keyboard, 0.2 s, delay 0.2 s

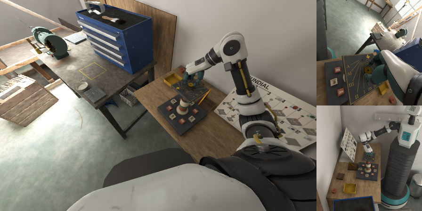R 163 396 403, 2 100 -1, -99 2 11, 12, tips 13 27 125, 17 64 125, 7 45 69, -10 42 62, -21 40 56. Base. Camera 679, 0 82 57, 100 0 0

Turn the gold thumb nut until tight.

> z6 thumb -4 -1 1 index 3 1 0
